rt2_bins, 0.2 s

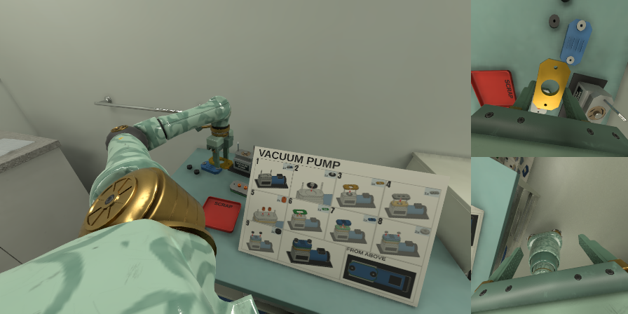R 448 -157 1024, 0 0 -100, 0 -100 0, 110. L 292 639 955, 0 1 -100, 80 60 0, 52. Base. Head 67 33. Camera 117 82 1354, 33 77 -55, 92 -39 0

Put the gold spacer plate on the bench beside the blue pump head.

0 128 128 128 128 128 128 0 109 123 98 129 127 130 154 128 128 128 128 128
